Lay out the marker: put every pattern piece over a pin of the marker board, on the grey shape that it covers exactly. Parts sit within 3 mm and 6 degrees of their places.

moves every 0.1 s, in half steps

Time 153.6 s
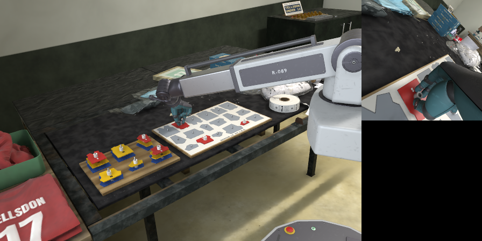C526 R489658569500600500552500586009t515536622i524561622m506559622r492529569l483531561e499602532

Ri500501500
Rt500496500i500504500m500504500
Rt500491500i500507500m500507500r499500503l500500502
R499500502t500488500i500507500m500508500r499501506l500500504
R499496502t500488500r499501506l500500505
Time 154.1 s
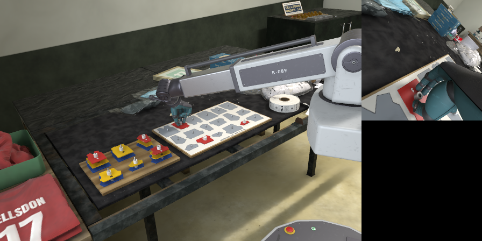C526 R489658569500600500552500586022t515529621i524567623m506566622r492529572l483531563e499602533

R498480499t500492500r499502505l499501507
R494464495500496500500t500500501r500501503
R475456479500486500500t500503501r500501502l500502504
R453458460500474500500l500501502
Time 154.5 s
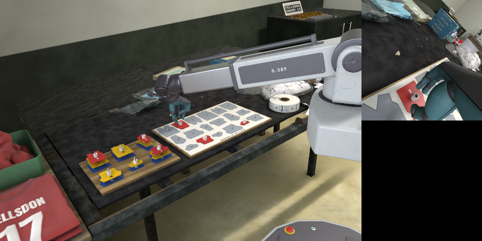C526 R488652568500600500550500587030t515523622i524569623m506568622r492531577l482531569e498596530

R429462440500460500500r500500501l500501502
R412468425500450500500t500501500
R404472419500446500500
R402476418500446500500
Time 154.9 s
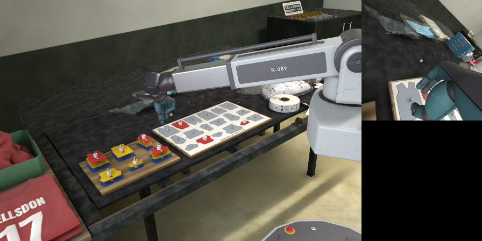C526 R469644552500600501515499599028t515526622i524569623m506568622r492531578l482532571e491590515

R401484415497444501500
R399492414497444501500
R401496415499444502500
R401498415499442502500
